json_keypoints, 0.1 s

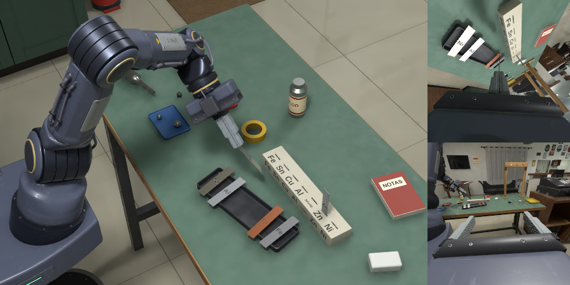R 428 -95 1067, 15 99 -7, 99 -15 7, 110. L 183 547 997, 69 16 -70, 33 80 50, 0. Camera 1042 75 2049, -61 30 -73, 48 88 -4
{"right": {"points": [409.9, -212.9, 1074.9, 363.7, -85.1, 1062.2, 492.1, -104.0, 1070.9]}, "left": {"points": [100.1, 527.5, 1081.6, 186.4, 554.6, 1002.2, 179.9, 538.6, 992.2]}}

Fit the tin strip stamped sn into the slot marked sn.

{"right": {"points": [409.7, -212.8, 1075.0, 363.5, -85.0, 1062.2, 491.8, -103.8, 1071.1]}, "left": {"points": [109.7, 560.3, 1090.6, 191.6, 584.2, 1005.6, 186.5, 566.3, 998.1]}}
